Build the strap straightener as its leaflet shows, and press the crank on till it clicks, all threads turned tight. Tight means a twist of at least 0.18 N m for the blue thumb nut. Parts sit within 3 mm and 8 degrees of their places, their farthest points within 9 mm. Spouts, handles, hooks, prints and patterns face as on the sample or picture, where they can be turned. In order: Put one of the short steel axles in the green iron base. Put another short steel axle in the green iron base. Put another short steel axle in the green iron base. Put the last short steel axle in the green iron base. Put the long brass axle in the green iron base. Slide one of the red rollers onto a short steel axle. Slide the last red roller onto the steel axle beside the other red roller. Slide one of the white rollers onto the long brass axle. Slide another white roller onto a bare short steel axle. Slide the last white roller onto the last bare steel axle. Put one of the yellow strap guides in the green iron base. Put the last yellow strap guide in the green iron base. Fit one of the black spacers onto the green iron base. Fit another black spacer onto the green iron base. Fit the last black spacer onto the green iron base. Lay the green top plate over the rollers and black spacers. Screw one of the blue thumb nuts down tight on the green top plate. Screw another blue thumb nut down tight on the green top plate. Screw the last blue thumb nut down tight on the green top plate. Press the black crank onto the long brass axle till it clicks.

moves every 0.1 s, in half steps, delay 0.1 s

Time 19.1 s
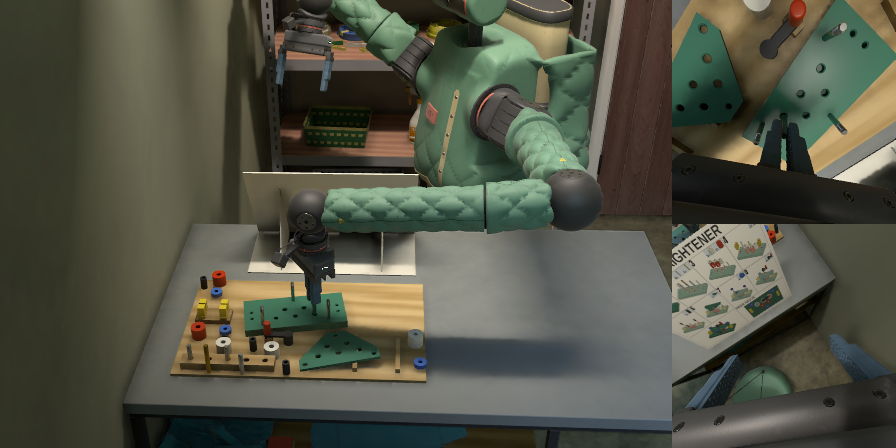C531 R474700741482590461408499540110e456646885 L484765610500600500450500587008e610700603

L501504502
L501504502
L500506503
L500506503
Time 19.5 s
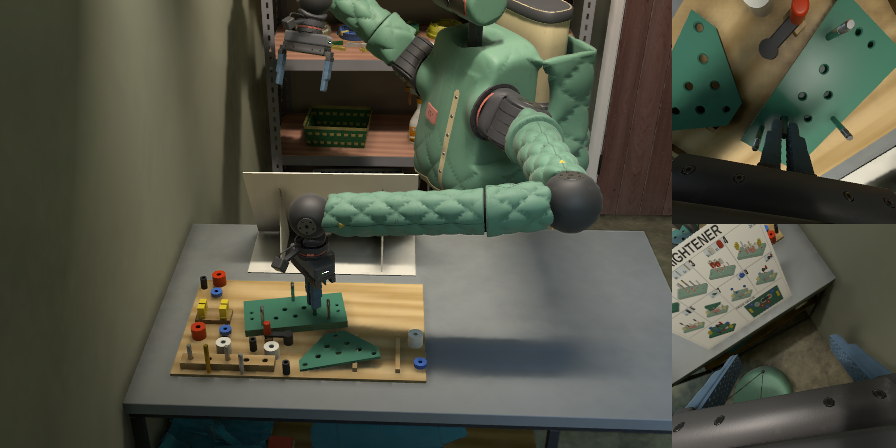C531 R474700741482590461408499540110e456646885 L484767610500600500450500587008e610701603

hold
hold
L501498502500500500510
L501498502500500500508
hold
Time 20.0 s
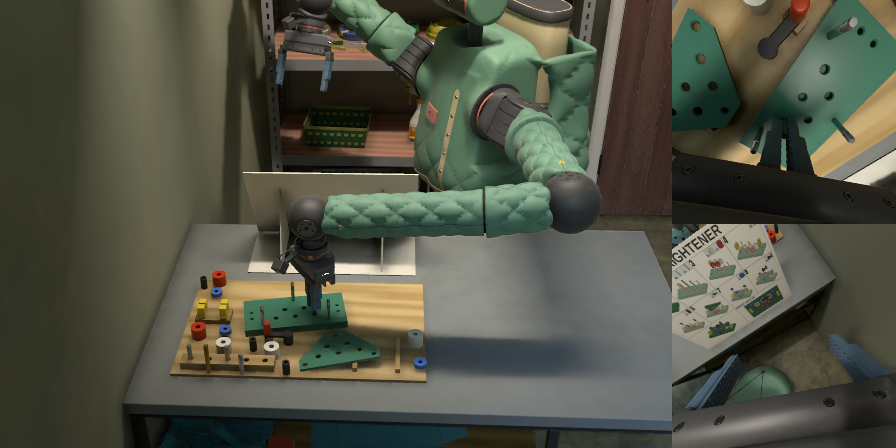C531 R474700741482590461408499540110e456646885 L484768610500600500450500587008e609701603

hold
L501484504
L501464504e490486503
L491450492500504500500e481478504
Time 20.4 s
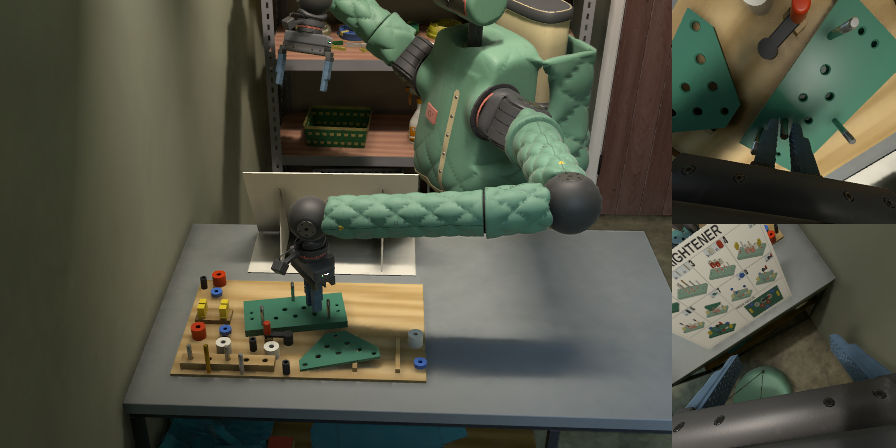C531 R474700741482590461408499540110e456646885 L484767610500600500450500587016e610700603

L477448472500508500500
L457462450500514500510
L439478428500520500500
L429488418500522500500e414494509
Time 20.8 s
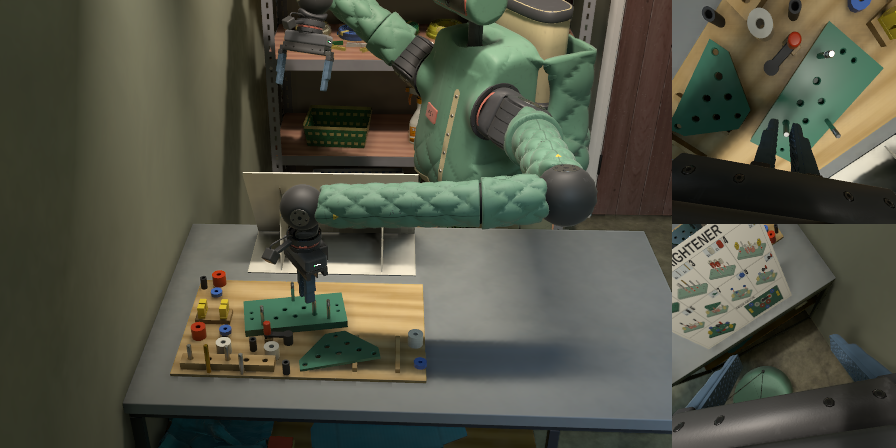C531 R474700741482590461408499540110e456646885 L479759604500600500455500589016e605697604

L425492414498524501500e407494512
L426492415498524501500e402496516
L428492414498524501500e396506518
L432496419498522501500e393512520
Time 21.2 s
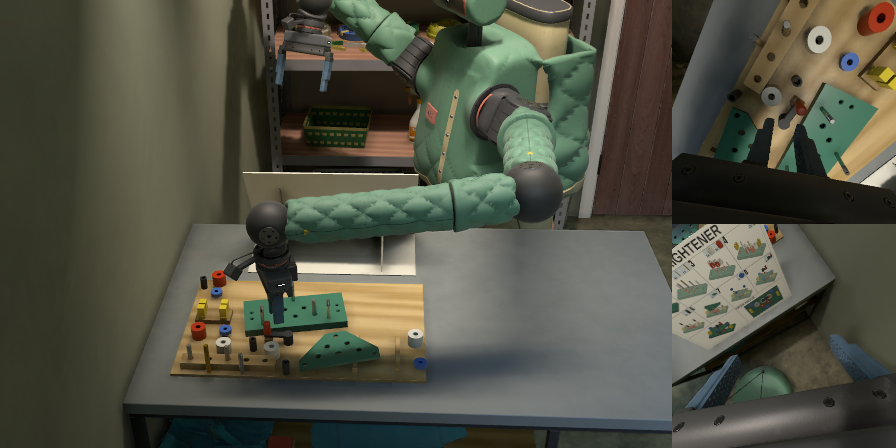C531 R474700741482590461408499540110e456646885 L462758584500600501473499596026e584696607

L436504425498520501500e397520522
L450508443498516501500e414520522
L469512466496510501500
L488510484496506501500
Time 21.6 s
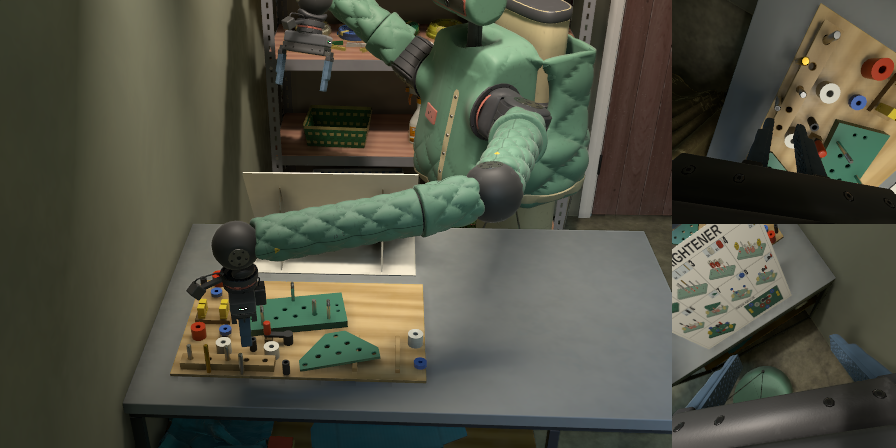C531 R474700741482590461408499540110e456646885 L451759571500600501484499599026e572698609

L498506497
L500502500
hold
L501498502500500500500
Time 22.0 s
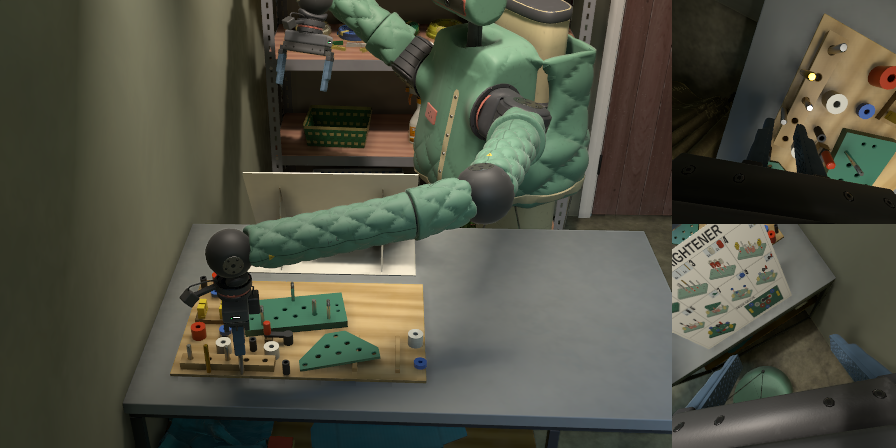C531 R474700741482590461408499540110e456646885 L449761569500600500487500599026e569699610

hold
hold
hold
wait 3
L501512502
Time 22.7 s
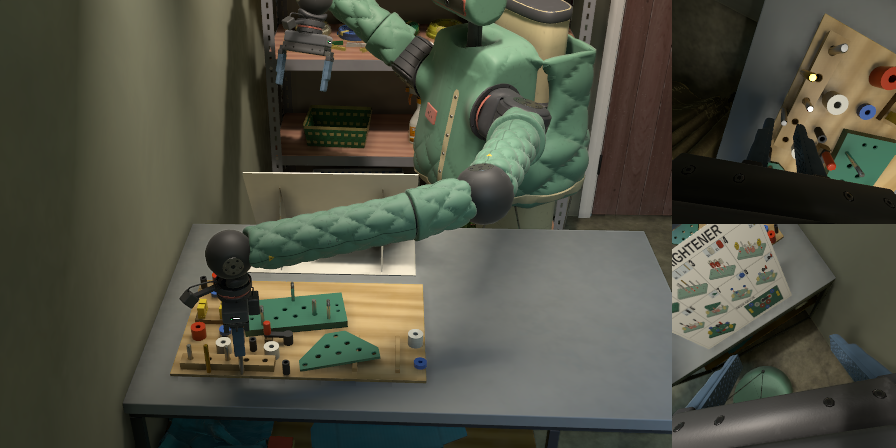C531 R474700741482590461408499540110e456646885 L449762569500600500487500599026e569699610

L501528502
L504534502
L502526503
L502514503
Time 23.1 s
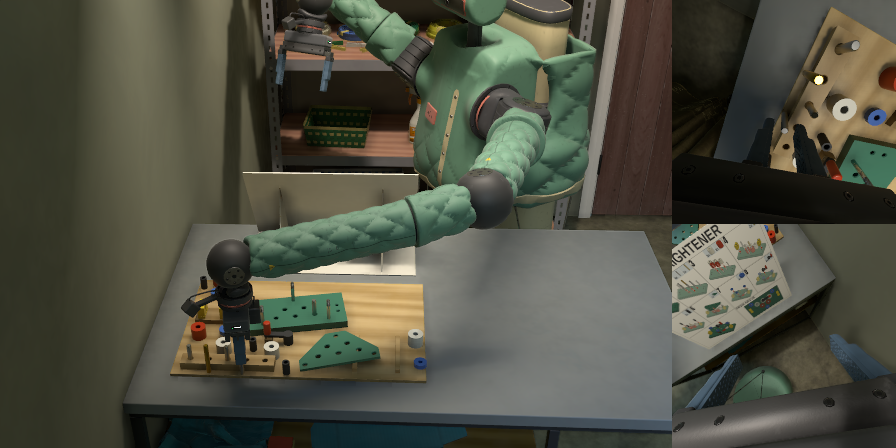C531 R474700740482590461408499540110e456646885 L449768568500600500487500599026e570702609

L500504503
hold
hold
L502496503500500500474
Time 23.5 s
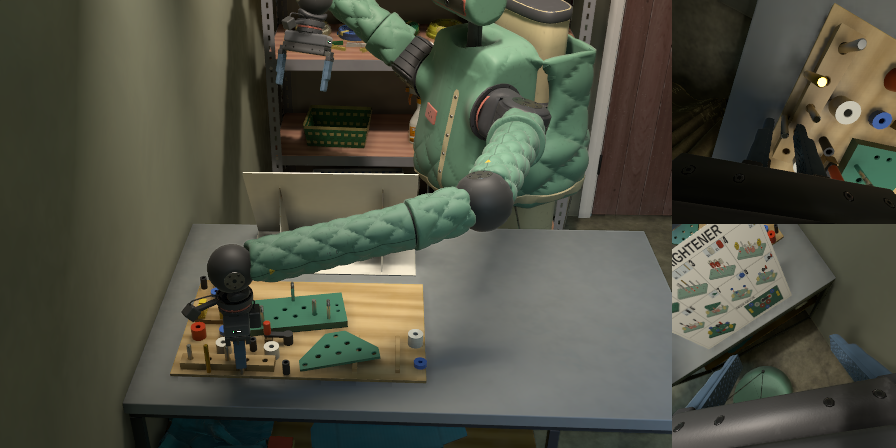C531 R474700741482590461408499540110e456646885 L449769568500600500487500599026e569703609

hold
hold
hold
L501492502
L501474502e482492509
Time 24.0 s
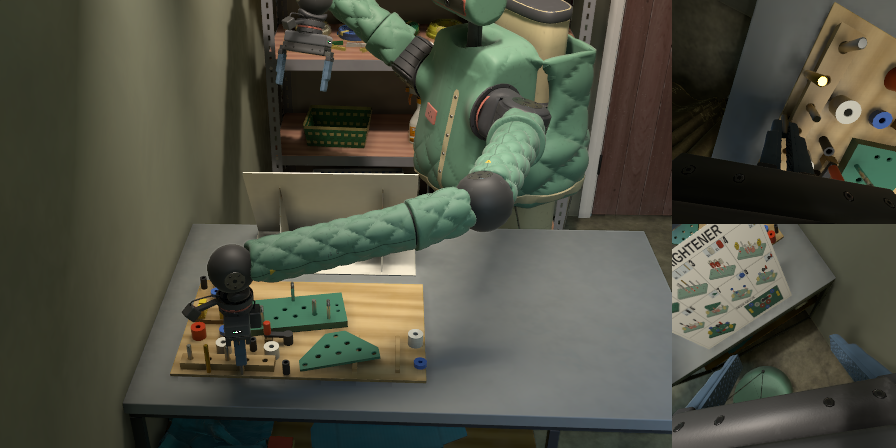C531 R474700741482590461408499540110e456646885 L449769569500600500487500599008e569703609

L500450503
L501430504
L503426508
L511440524
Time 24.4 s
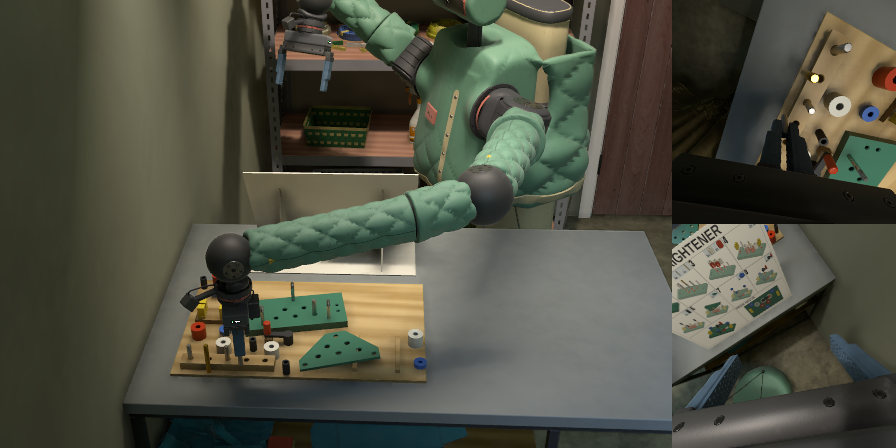C531 R474700741482590461408499540110e456646886 L449761569500600500487500599008e570699610

L520458547e514484499
L530478573e532488493
L538488594e543490490
L543494605e544496489
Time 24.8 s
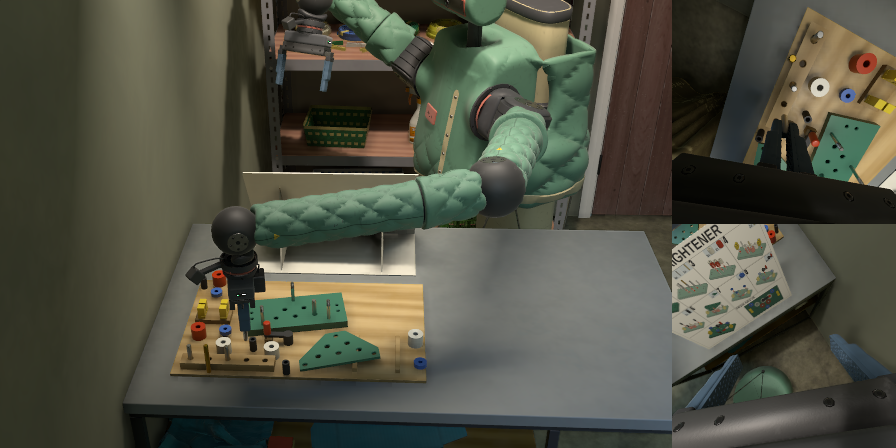C531 R474700741482590461408499540110e456646885 L454753579500600499487501599008e580694608

L543496605e538500491
L541496604e532500493
L541500604e531500494
L536504595e522502496
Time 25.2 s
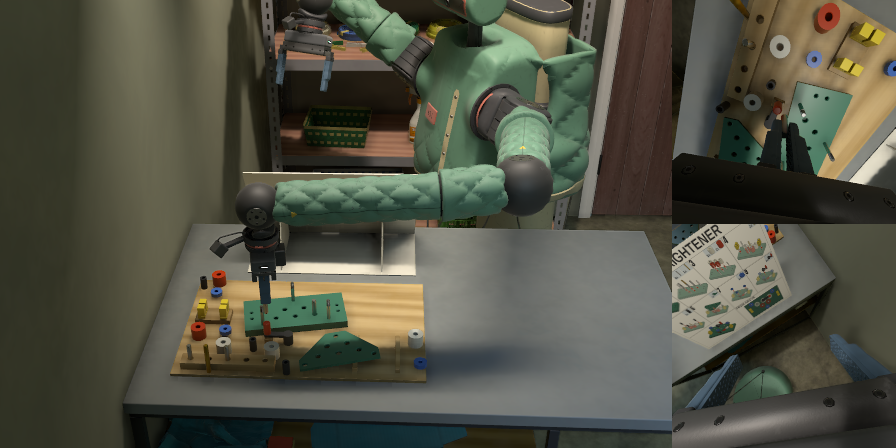C531 R474700741482590461408499540110e456646885 L462753600500600499487501599008e590693606

L533514580e512508496
L521528552e502514496
L511540524e492520496
L503538508e489514498
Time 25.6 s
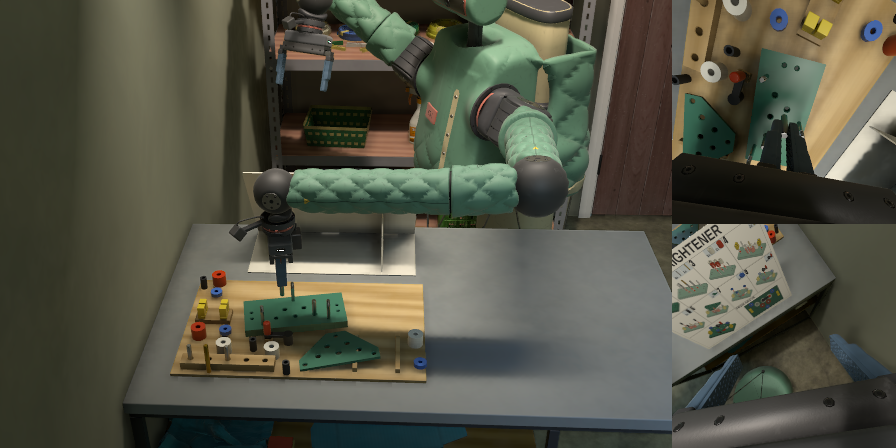C531 R474700741482590461408499540110e456646885 L468757614500600500487500599008e594695605

L501526504e487510500
L500510503
L502506503
hold
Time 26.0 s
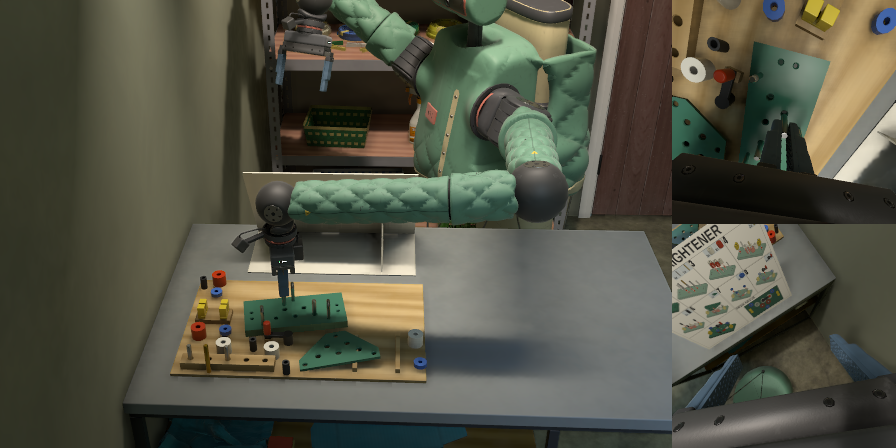C531 R474700740482590461408499540110e456646885 L468763614500600500487500599008e594696605

hold
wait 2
L500496503
hold
L500496503
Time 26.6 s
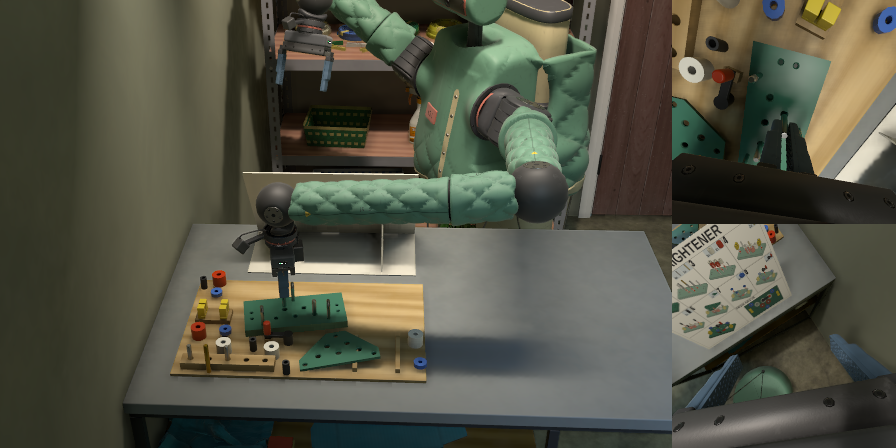C531 R474700741482590461408499540110e456646885 L468763614500600500487500599008e594696605

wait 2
L501502502
L501508502
L501514502
L501516502
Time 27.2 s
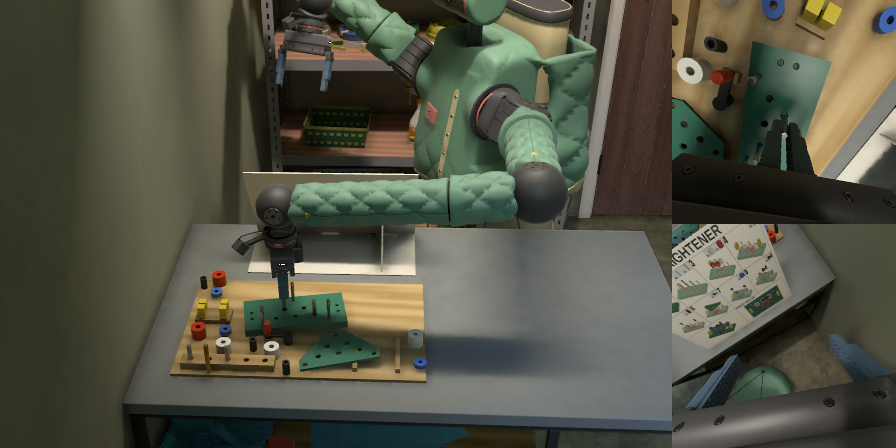C531 R474700741482590461408499540110e456646885 L468764614500600500487500599008e593697605

L502512503
L501508502
L500504503
L500506503
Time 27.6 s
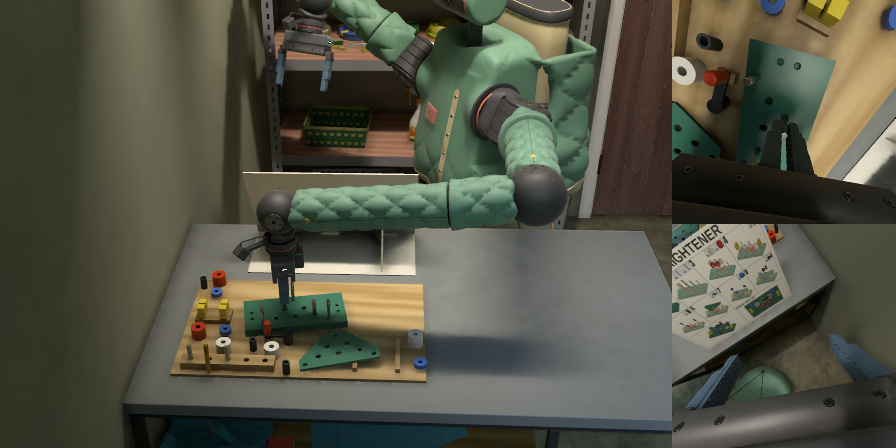C531 R474700741482590461408499540110e456646885 L468767614500600500487500599008e593698605

hold
L501500502
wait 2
L501498502500500500510
L501498502500500500508
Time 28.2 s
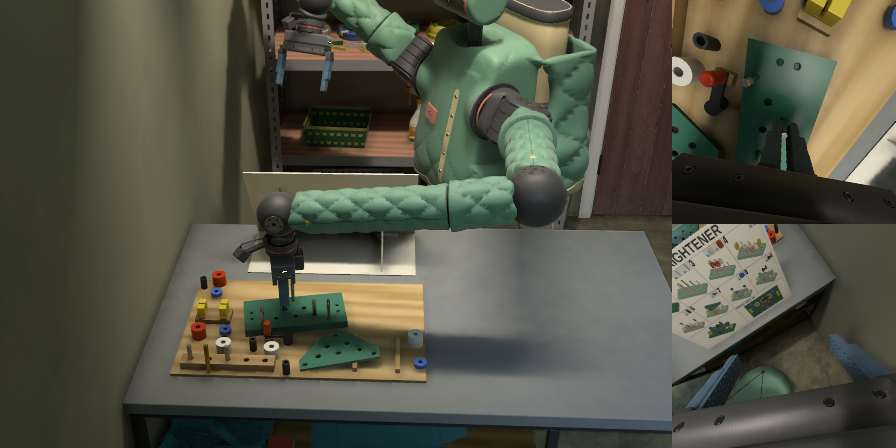C531 R474700741482590461408499540110e456646885 L468768614500600500487500599008e593698605

hold
hold
L500484503
L500460503
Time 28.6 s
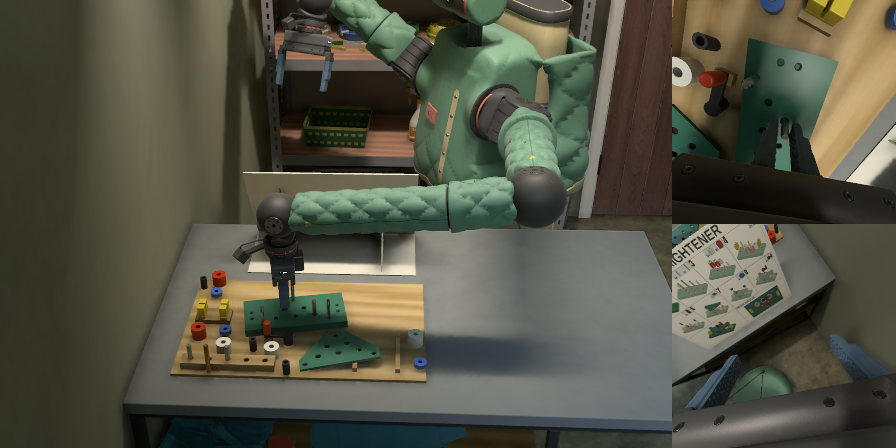C531 R474700740482590461408499540110e456646885 L468769614500600500487500599016e593699605

L498444501e489482506
L495442496e483478508
L476454481500500500510
L449472458
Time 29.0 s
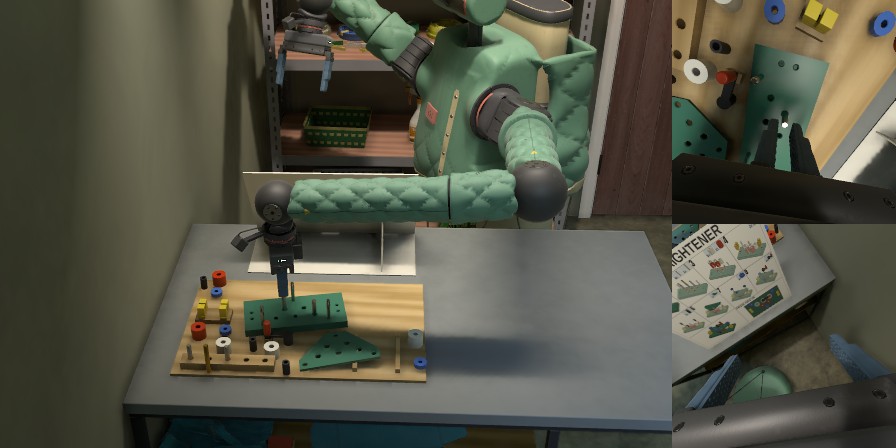C531 R474700741482590461408499540110e456646885 L467759613500600500487500599016e592694606

L427490440
L418500431e403502520
L416502428e396506525
L414500429e393510530
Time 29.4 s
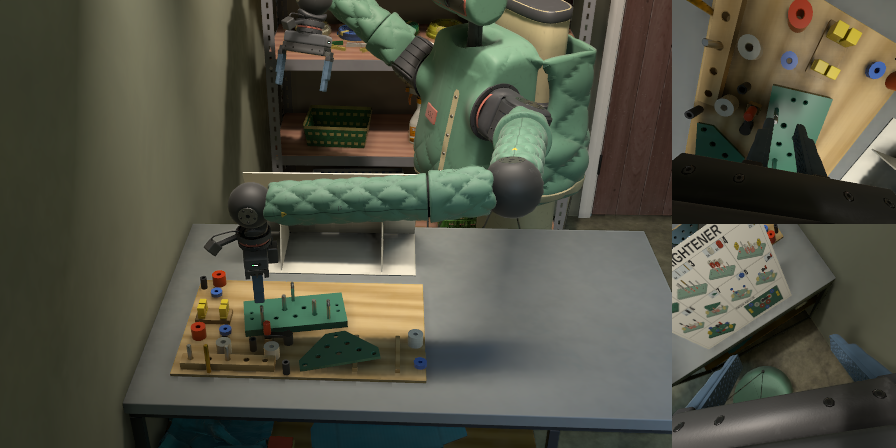C531 R474700740482590461408499540110e456646885 L454757602500600501487499599026e580694608

L414502429e385518536
L413502428e377524542
L417504430e377530549
L426506438
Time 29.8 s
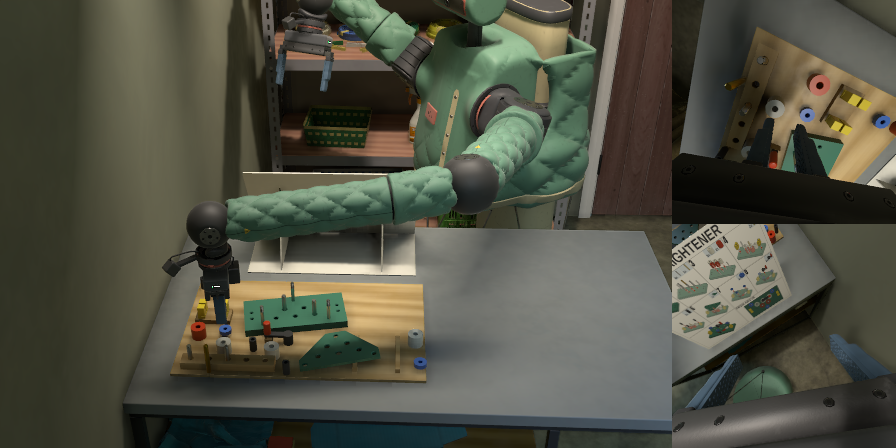C531 R474700741482590461408499540110e456646885 L436758587500600501487499599026e560696614

L444506452
L466508471
L486508485
L496506495
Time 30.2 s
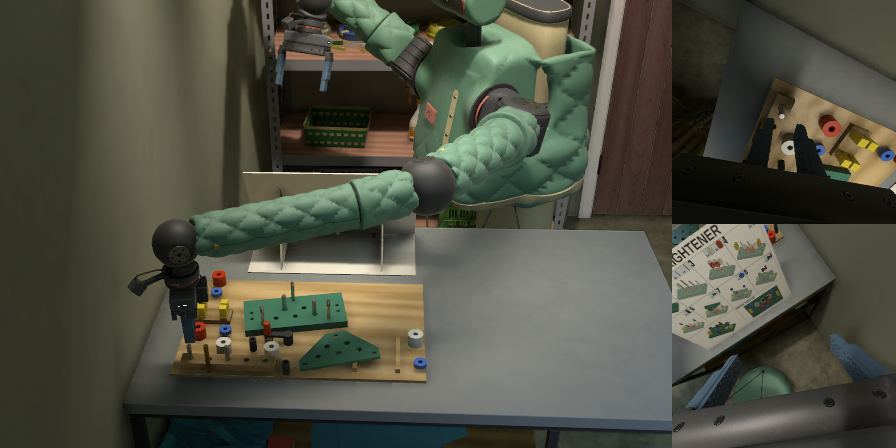C531 R474700741482590461408499540110e456645885 L423761576500600501487499599026e542702622

hold
hold
hold
L501514504
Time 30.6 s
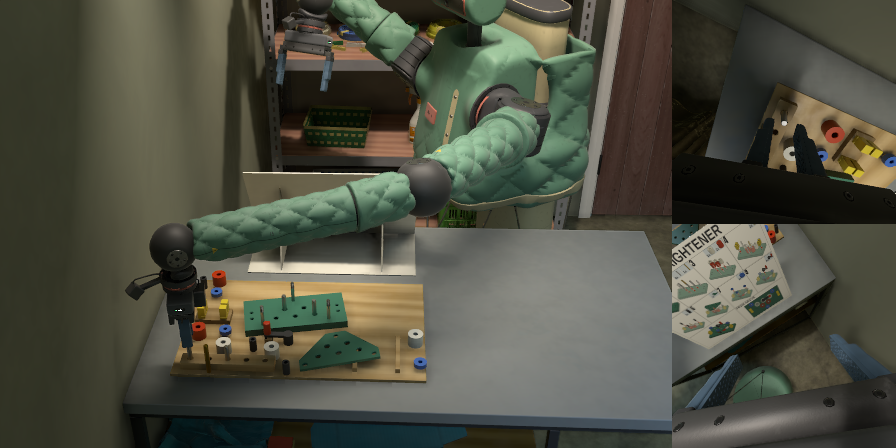C531 R474700741482590461408499540110e456645885 L423762576500600501487499599026e541702623

L502530503
L502534503
L502524503
L501512504498500501500
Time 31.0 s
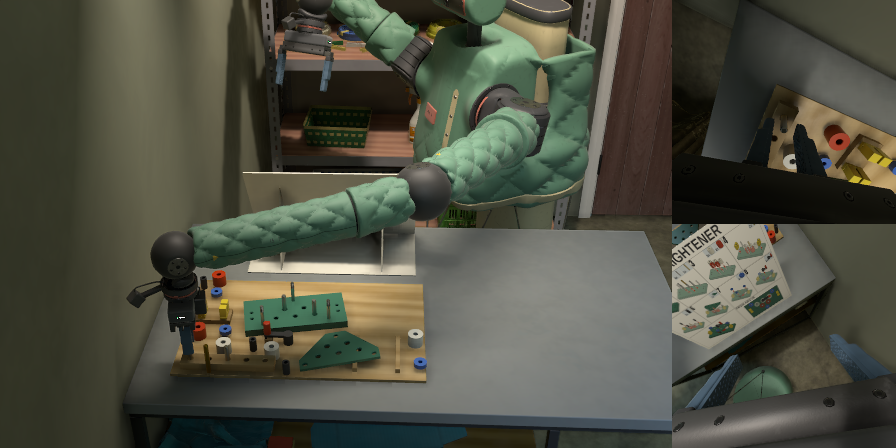C531 R474700741482590461408499540110e456645885 L423768576500600501487500599026e541705622

L502504503
Le475508514
hold
hold
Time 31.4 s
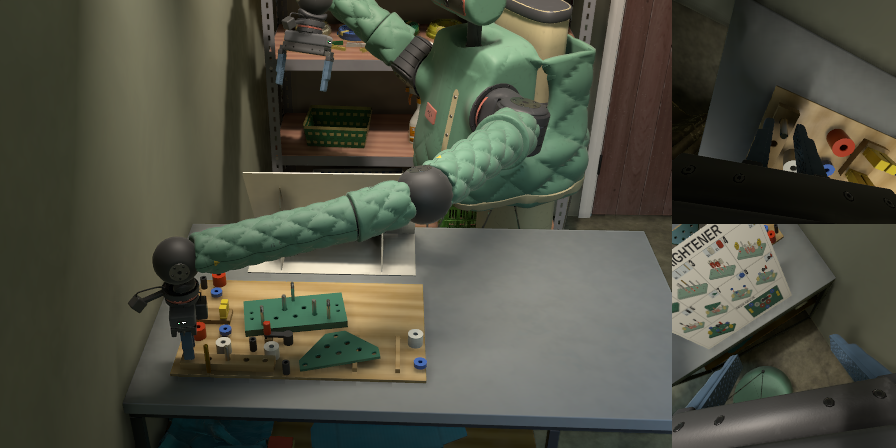C531 R474700741482590461408499540110e456646885 L423770576500600500487500599026e542705622

L501496502500500500474
hold
hold
hold
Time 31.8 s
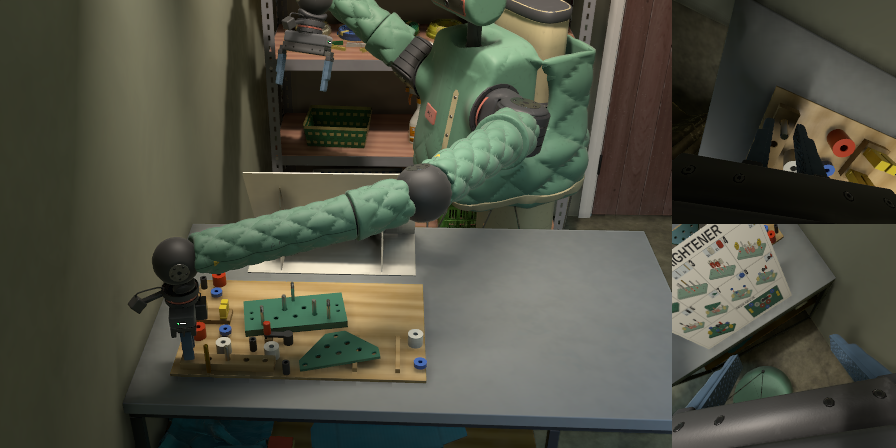C531 R474700741482590461408499540110e456646885 L423770576500600500487500599021e541705622

hold
hold
L502490503
L502470503
L504444505
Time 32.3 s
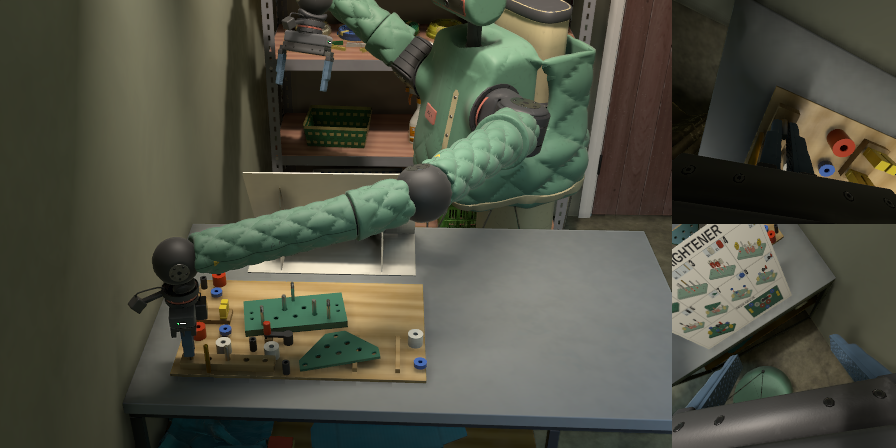C531 R474700741482590461408499540110e456646885 L423769576500600500487500599008e542704622

L515414514
L528400524e516458501
L549398538e540450487
L564412552e562456479
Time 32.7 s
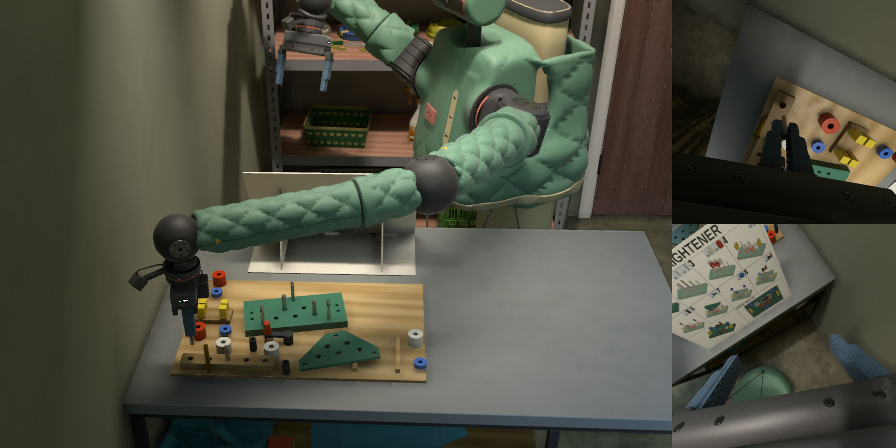C531 R474700741482590461408499540110e456645885 L426752579500600500487500599008e550694620

L578432561e578468471
L584446565e581476472
L587460570e581484474
L588470571e579494476
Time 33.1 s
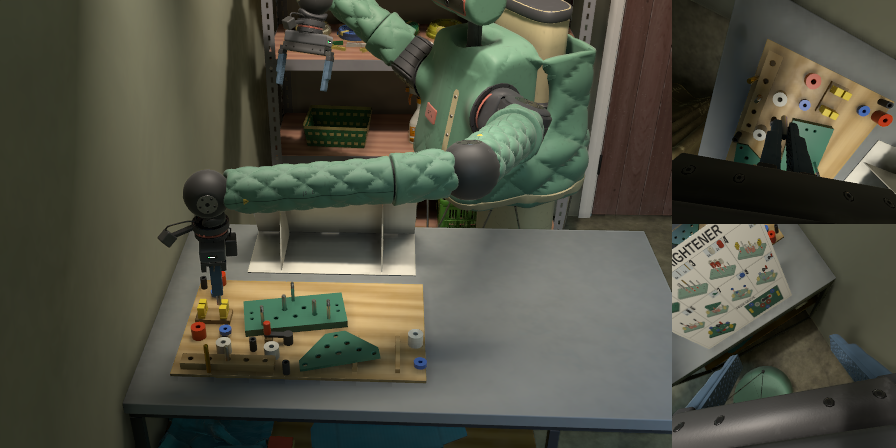C531 R474700741482590461408499540110e456645885 L440740589499600499487501599008e565688614

L590490573e580502477
L586514568e570514477
L565552554e548526481
L540582533e524536485
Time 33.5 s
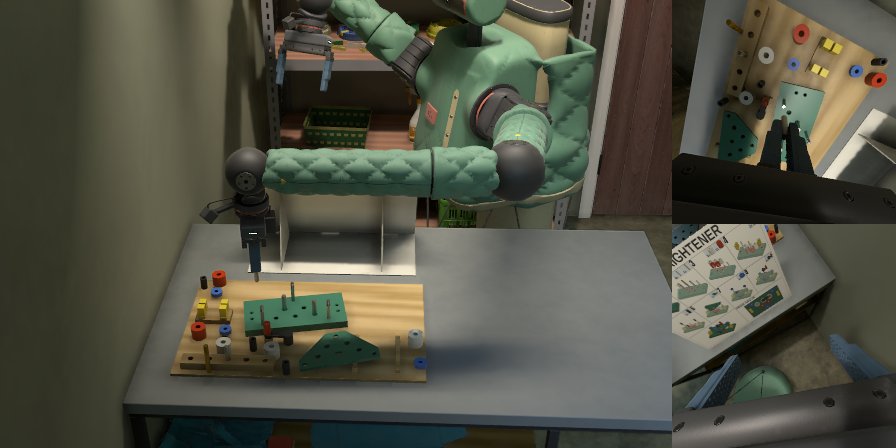C531 R474700741482590461408499540110e456646885 L460739604499600499487501599008e588688608

L518600517e502540489
L506592508e490536493
L502566503
L502540503
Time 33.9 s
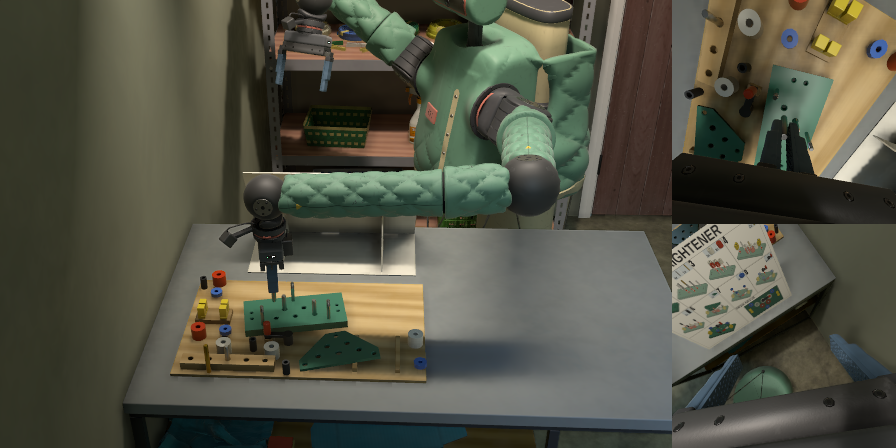C531 R474700740482590461408499540110e456646885 L463759607500600500487500599008e590695606

L502516503
L502508503
hold
hold
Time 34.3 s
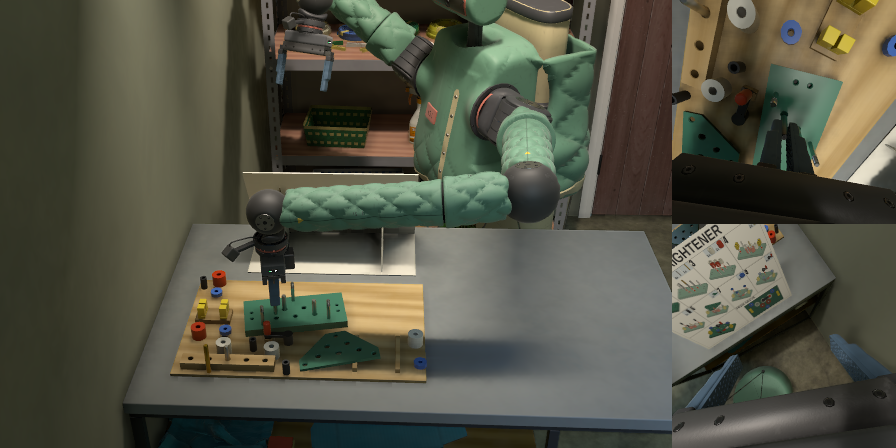C531 R474700741482590461408499540110e456646885 L463763607500600500487500599008e590696606

hold
hold
L500500503
L500506503
L501514502
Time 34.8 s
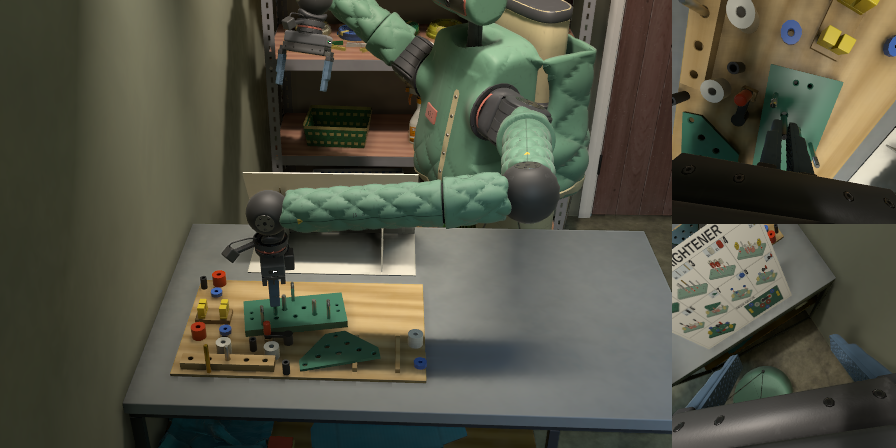C531 R474700741482590461408499540110e456646885 L463763607500600500487500599008e590697606

L502516503
L502510503
L500504503
L500504503
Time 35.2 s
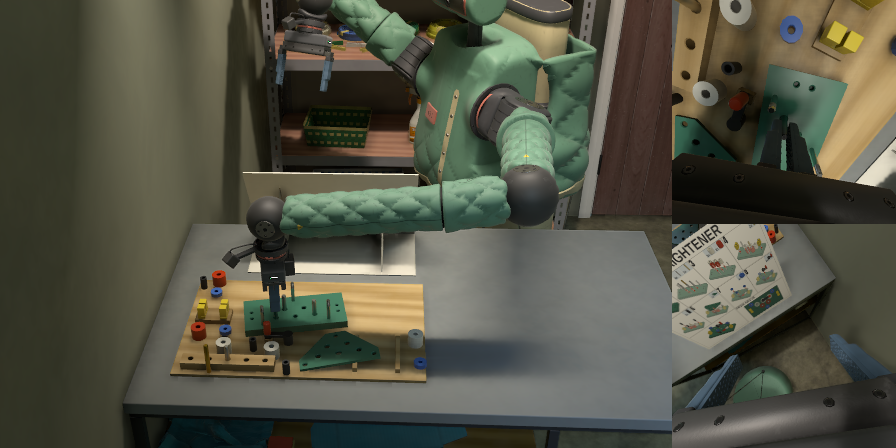C531 R474700741482590461408499540110e456646885 L463767607500600500487500599008e590698605

L501508502
hold
hold
hold
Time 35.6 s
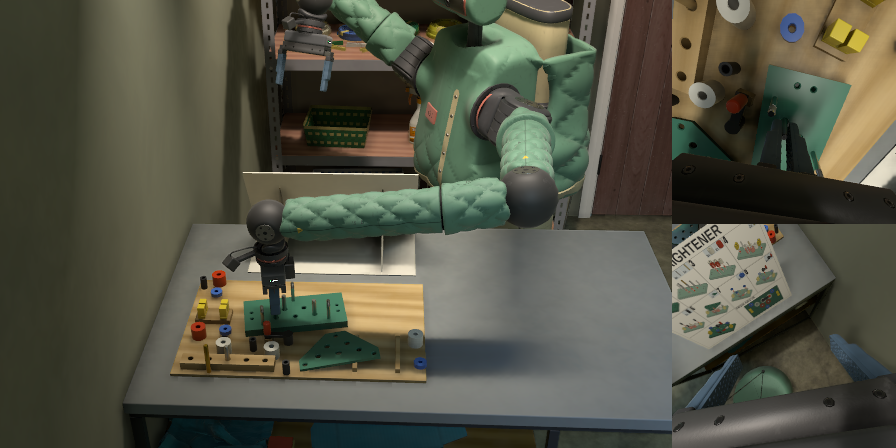C531 R474700741482590461408499540110e456646885 L463769607500600500487500599008e589699605

L501496504500500500510
L501496504500500500508
hold
hold
L501496502
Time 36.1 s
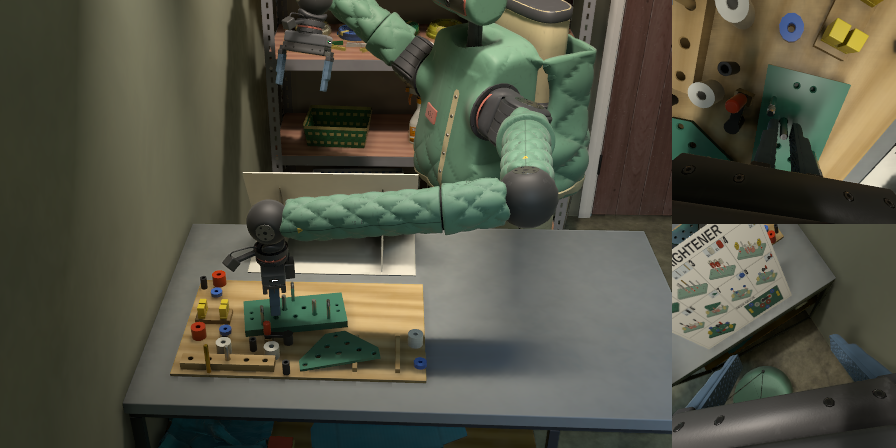C531 R474700741482590461408499540110e456646885 L463769607500600500487500599016e589699605

hold
L501486502e485494504
L501466502e486486505
L498448501
L499444498
L488452484
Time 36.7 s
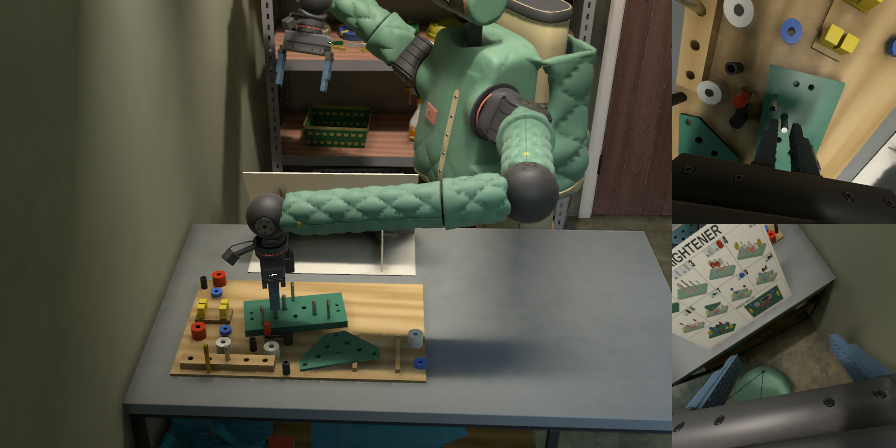C531 R474700741482590461408499540110e456646885 L463762607500600500487500599016e590695606

L473470460
L456486438500500500510e440498513
L448498421e426504515
L442502416e417508520
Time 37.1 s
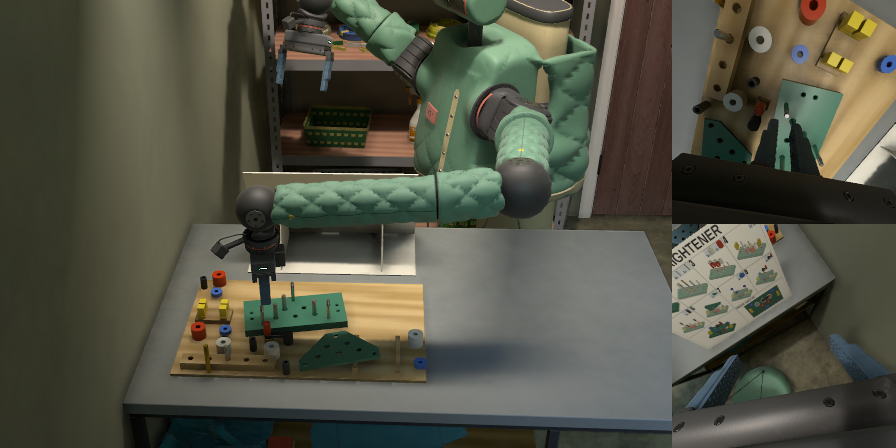C531 R474700741482590461408499540110e456646885 L456757597500600501487499599025e581694608

L445504416
L448504421
L456504435
L469508456
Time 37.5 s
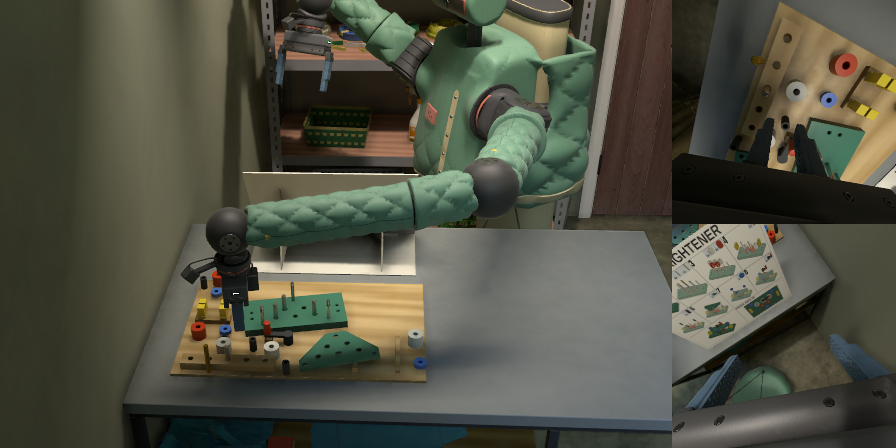C531 R474700741482590461408499540110e456646885 L446759582500600501487499599026e570697610

L481510472
L493508488
L498502497
L500498503
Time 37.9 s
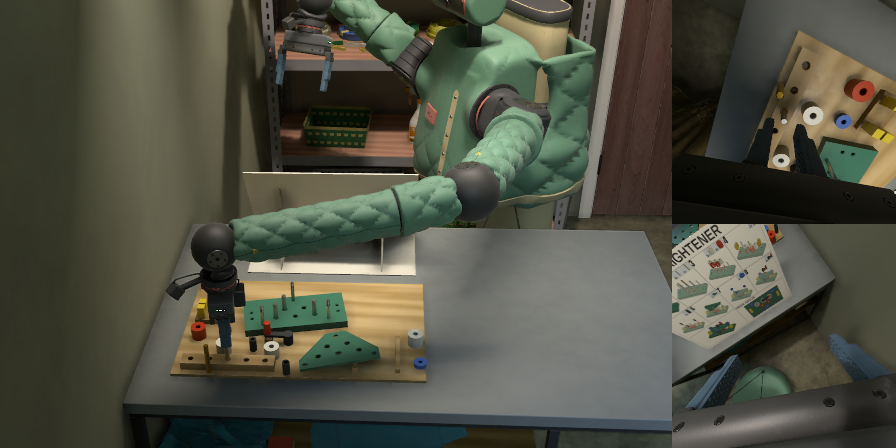C531 R474700741482590461408499540110e456646885 L442761575500600501487499599026e563699612

hold
hold
L501498502
hold
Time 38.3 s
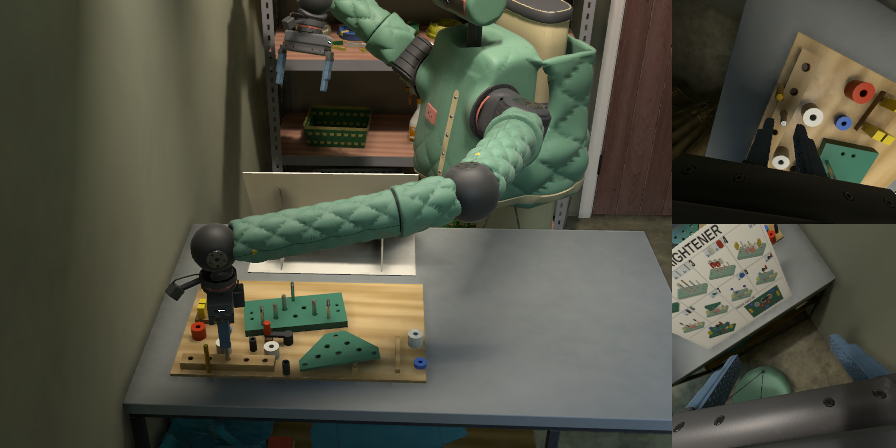C531 R474700741482590461408499540110e456646885 L441762575500600500487500599026e563699612

hold
L502512503e479508506
L502528503
L502532503
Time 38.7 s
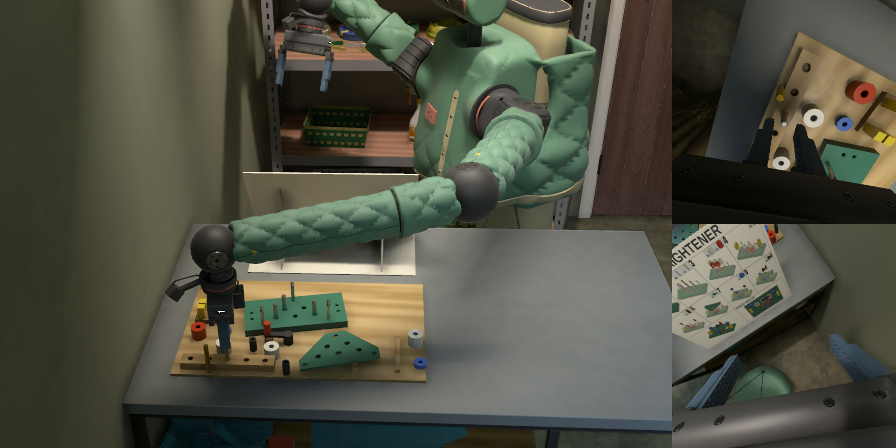C531 R474700741482590461408499540110e456646885 L441763574500600500487500599026e563699612

L501526502
L500514503
L501504504
hold
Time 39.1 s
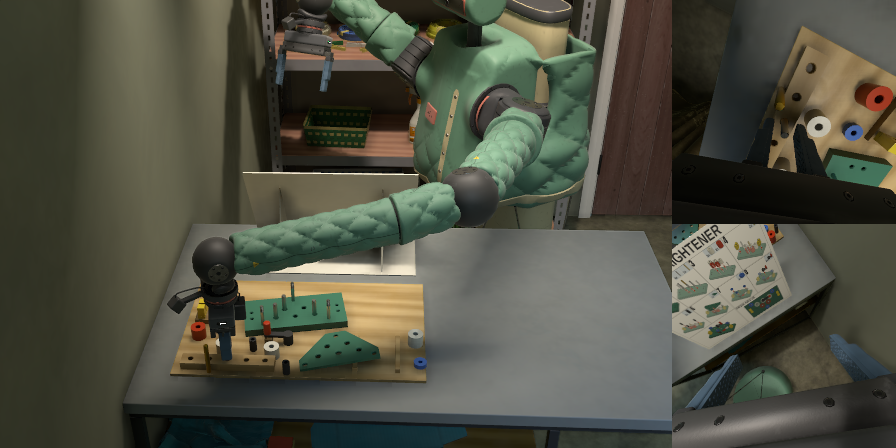C531 R474700740482590461408499540110e456646885 L441769574500600500487500599026e563702612

hold
L501496502499500498474
hold
L501496502
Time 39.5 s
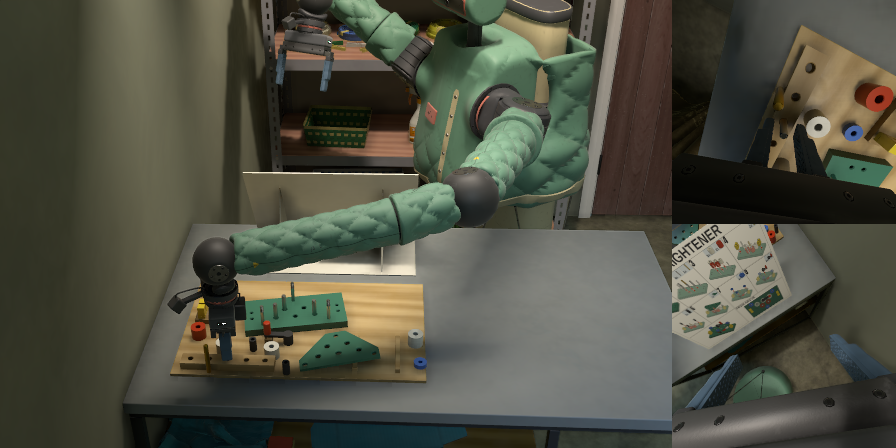C531 R474700741482590461408499540110e456646885 L441769575500600500487500599013e562702612

hold
L502492503
L502472503
L502448503
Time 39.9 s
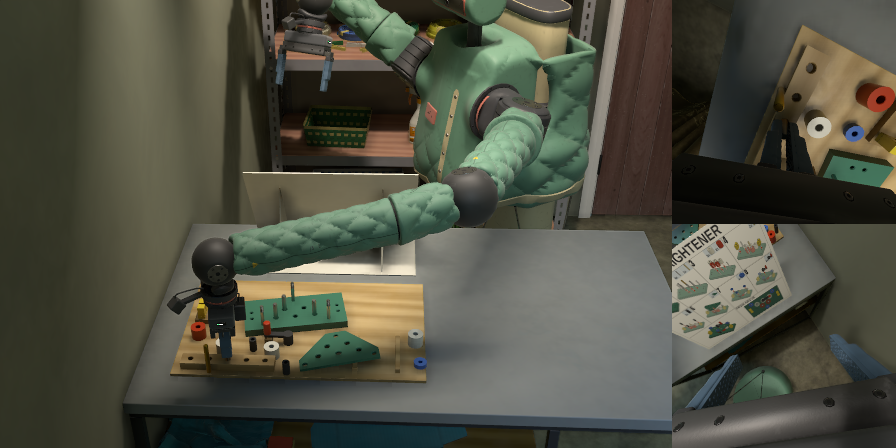C531 R474700741482590461408499540110e456646885 L441769575501600500487500599007e563701612

L501428502e482478513
L505424506e484476512
L519438526e507480502
L540462547e536484491
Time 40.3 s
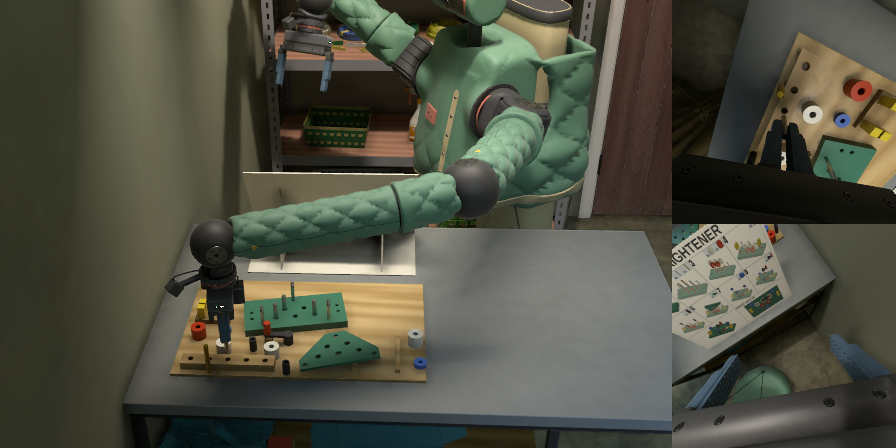C531 R474700741482590461408499540110e456646885 L442756575500600500487500599007e565695612

L560480567e561492482
L573488580e574496479
L579496588e576498481
L577498590
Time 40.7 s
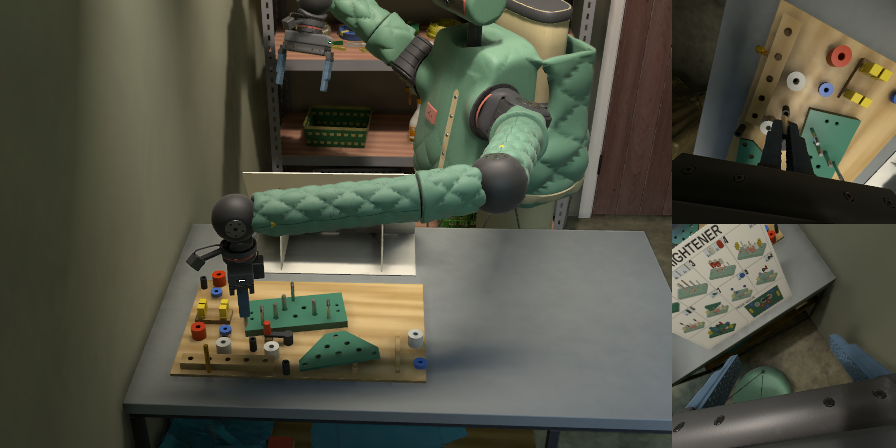C531 R474700741482590461408499540110e456646885 L454753589500600499487501599007e582693608

L578498591
L575498586e562508489
L572504583e556508491
L564510575e547510492
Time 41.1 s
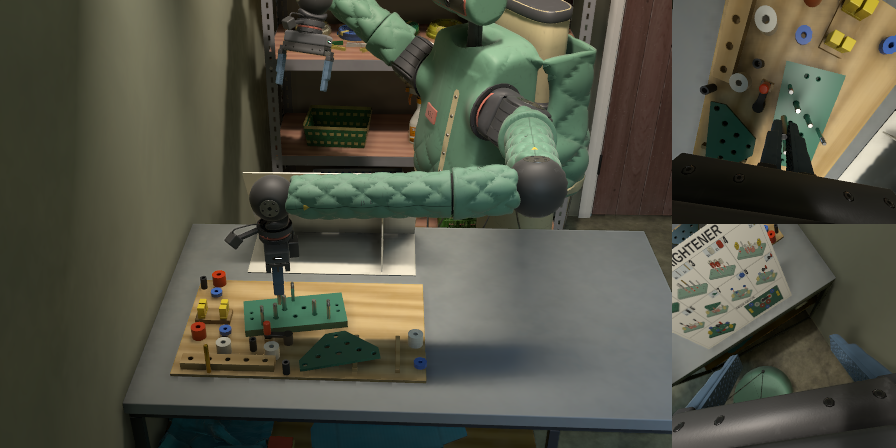C531 R474700741482590461408499540110e456646885 L468753605500600499487501599007e595693606

L544526552
L522538526
L507540510
L501530504
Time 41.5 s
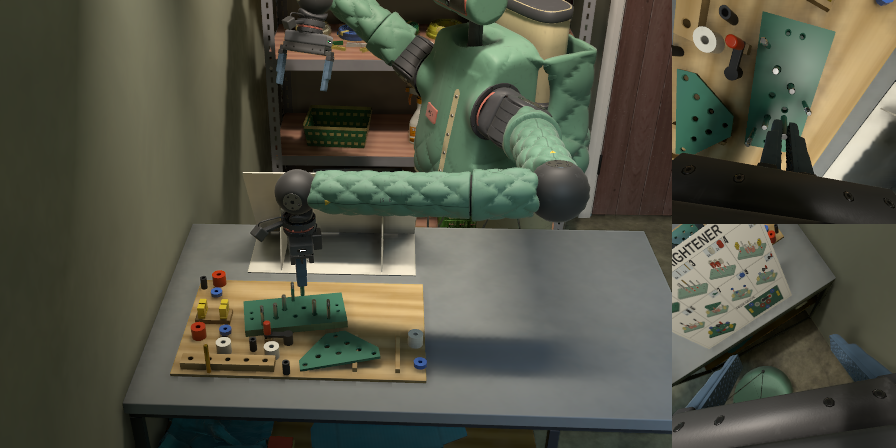C531 R474700741482590461408499540110e456646885 L478759615500600500487500599007e603697604

L500514503
L502506503
L502500503
hold
